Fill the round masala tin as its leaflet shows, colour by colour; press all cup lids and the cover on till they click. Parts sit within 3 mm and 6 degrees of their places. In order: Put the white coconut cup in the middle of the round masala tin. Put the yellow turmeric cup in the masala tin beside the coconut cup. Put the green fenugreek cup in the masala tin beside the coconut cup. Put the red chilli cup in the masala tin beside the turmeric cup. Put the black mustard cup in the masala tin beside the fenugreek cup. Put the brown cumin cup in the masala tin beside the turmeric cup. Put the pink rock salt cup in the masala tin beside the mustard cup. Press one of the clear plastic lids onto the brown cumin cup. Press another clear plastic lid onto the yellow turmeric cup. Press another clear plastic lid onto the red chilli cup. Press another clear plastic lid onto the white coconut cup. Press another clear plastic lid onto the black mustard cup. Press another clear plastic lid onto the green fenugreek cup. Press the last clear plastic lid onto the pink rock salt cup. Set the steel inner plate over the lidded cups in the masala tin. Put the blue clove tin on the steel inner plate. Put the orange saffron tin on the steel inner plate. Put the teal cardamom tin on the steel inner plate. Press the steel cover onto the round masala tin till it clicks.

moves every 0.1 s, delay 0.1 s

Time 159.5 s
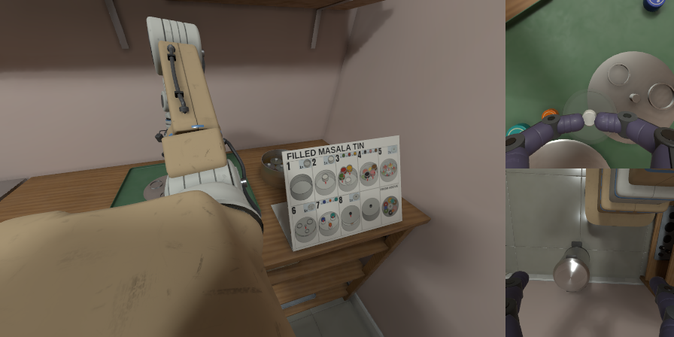C535 R575594191500600500474500596126t500426646i500574647e585517140 L431594384493596473403499524008t500513629i500487630e462501349 E575535

L546499527501492499500
L548499524500492499500
L550498522500492499500
L551499518501492499500
L552499515501492499500
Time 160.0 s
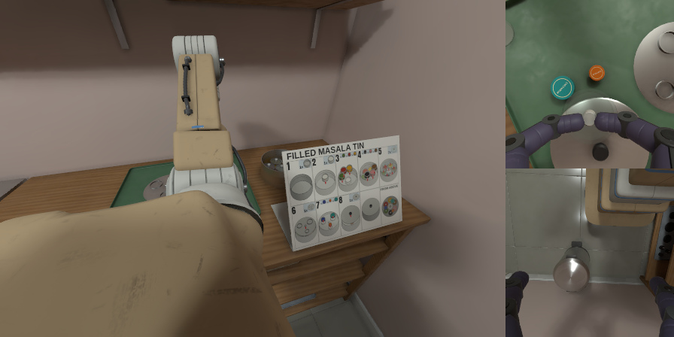C535 R575594191500600500474500596126t500426646i500574647e585517140 L457594398497596472400500509008t500513629i500487630e471506355 E575535

L552498512500492499500
L553498510500493499500
L554499507500493499500
L553498503501492499500
L552498500501492499500
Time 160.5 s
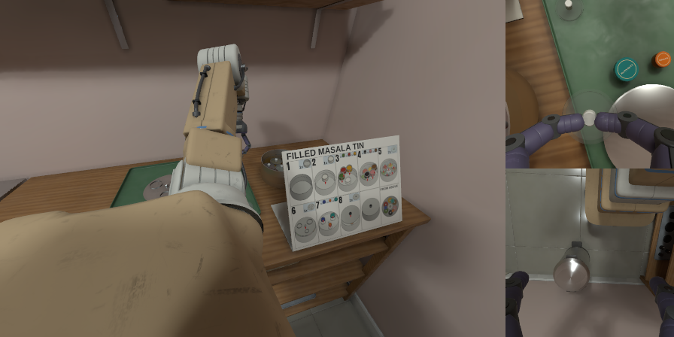C535 R575594191500600500474500597126t500426646i500574647e585517140 L486595404501596472400499495008t500513629i500487630e482510359 E575535

L554498497500493499500
L555498494500493499500
L553498492501492499500
L552498489501492499500
L551498486500493499500
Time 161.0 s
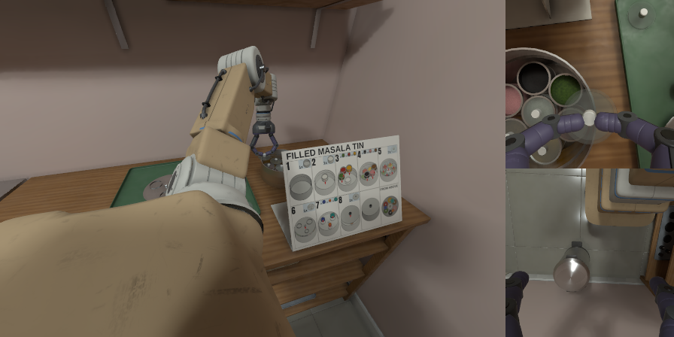C535 R575594191500600500474500597126t500426646i500574647e585517140 L515594402505596473402499481008t500513629i500487630e494512358 E575535

L546498485500494499500
L538498486500495499500
L527498489500496499500t500496498i500508495
L518498491500497499500i500507496
L509498494t500497499
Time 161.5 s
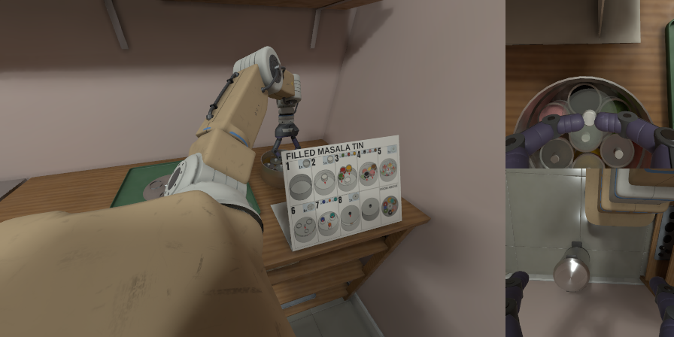C535 R574594191500600500474500596126t500426646i500574647e585517140 L536595396507596474404499471008t500513629i500487630e503513357 E575535

Lt500499500i500504498
hold
hold
hold
hold
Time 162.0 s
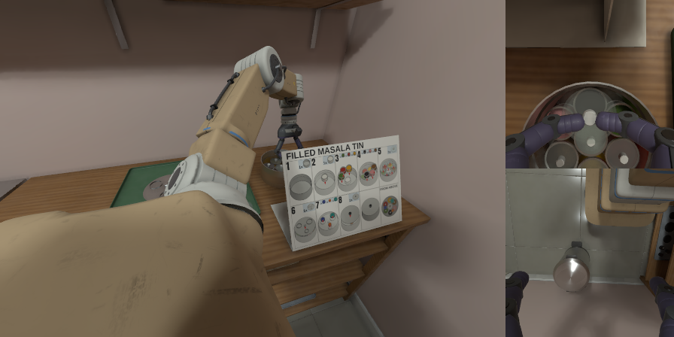C535 R574594191500600500474500596126t500426646i500574647e585517140 L538595395508596473404500471009t500514630i500487630e503513356 E575535

L499497498
hold
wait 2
L499507500
L499517501
L499528501
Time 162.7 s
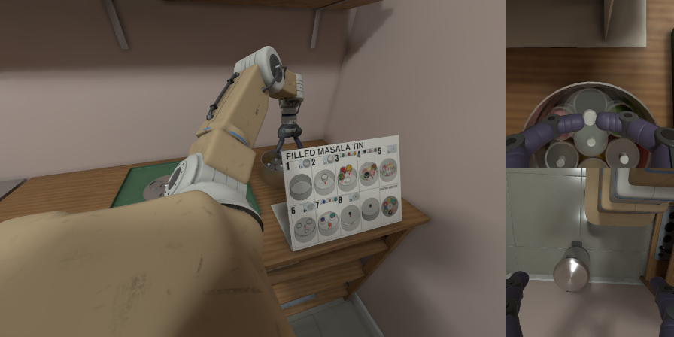C535 R574594191500600500474500597126t500426646i500574647e585517140 L538596395508596473404500471009t500514630i500487630e503514357 E575535

L499533499
L499530498
L499524497t500497498
L499515497t500496498i500505498
L499509498t500497498
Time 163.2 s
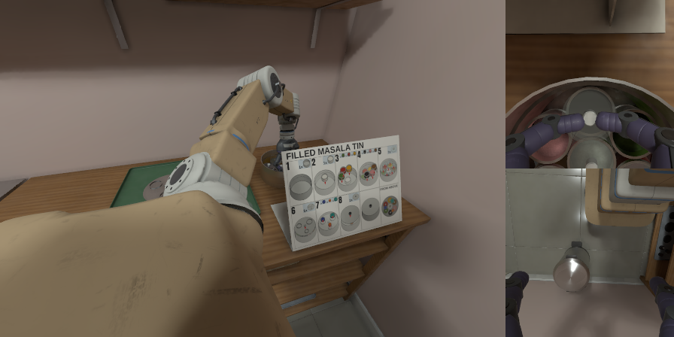C535 R574594191500600500474500596126t500426646i500574647e585517140 L538612395508596473404500471009t500513630i500487630e504523360 E575535

L500508498t500498499i500503499
L500509497
L499512497i500504499
L499514497500500500500t500497500
L499514497i500505500
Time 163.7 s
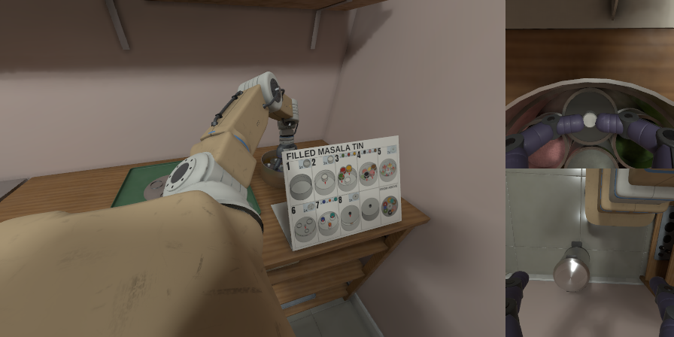C535 R575594192500600500474500597126t500426646i500574647e585517141 L539615396508596474404500471009t500513627i500487628e505525362 E575535

L499512497t500496501i500506500
L499507498t500495501
L498502499i500507500
L498499499
L498498499
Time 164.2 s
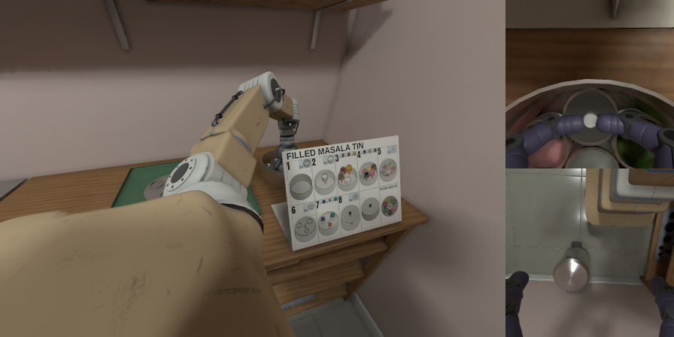C535 R575595192500600500474500597126t500426646i500574647e585517141 L539615396508596474404500470009t500514627i500488628e505525361 E575535

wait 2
Lt500496499i500505498
L499499499t500499499i500502499
Lt500501500i500499500
Lt500504500i500497500
Lt500506501i500495500
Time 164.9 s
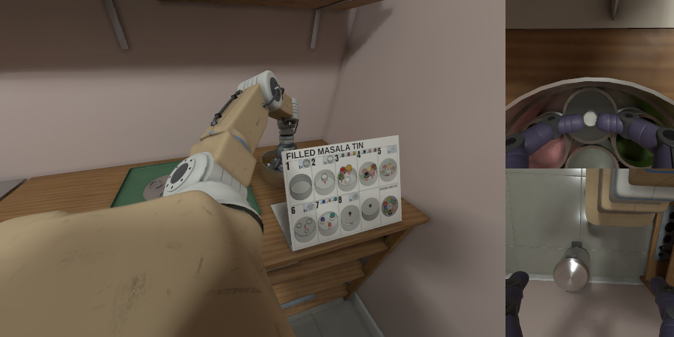C535 R574594191500600500474500596126t500426646i500574647e585517140 L538615395508596474404500471010t500514628i500487629e504524361 E575535

Lt500507502i500493501
Lt500507502i500492502
Lt500507502i500492502
Lt500506502
Lt500504502i500495502
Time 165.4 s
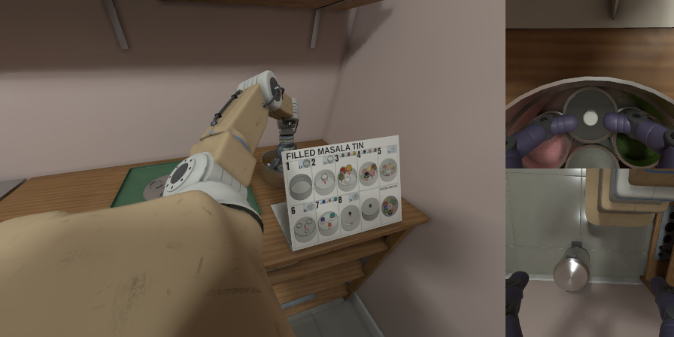C535 R574594191500600500474500596126t500426646i500574647e585517140 L538615395508596474404500471024t500521629i500480629e504524361 E575535

L499497498t500503503
L499488498i500496503
L498475498t500498500i500500501
L497460498t500494498i500506498e500477492
L495453499500502500500t500492496i500510495e500474490
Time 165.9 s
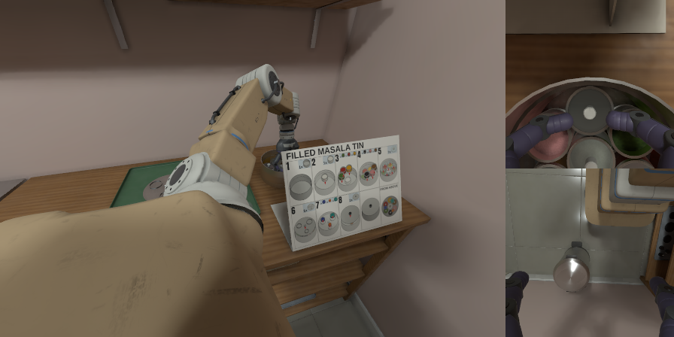C535 R574594191500600500474500596126t500426646i500574647e585517140 L538608395508596474404500470029t500523631i500477632e503521360 E575535

L482461501500507500500t500499500i500502499
L468473503500513501500
L460486499500517501500
L459495493499517501500i500498501
L460498485499517501500
